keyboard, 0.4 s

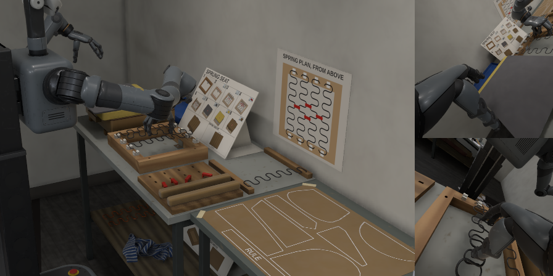R -183 880 2222, -3 100 -1, -97 -3 -23, 71, tips 17 3 124, 28 90 125, 6 90 124, -13 42 57. L -539 684 2629, 17 98 3, -98 17 -7, 96, tips 17 13 122, 29 -106 123, 6 -107 125, -18 -107 121. Base. Camera 960, 0 38 93, 100 -1 0

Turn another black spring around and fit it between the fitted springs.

R> a31 f2 w48 q15 x15
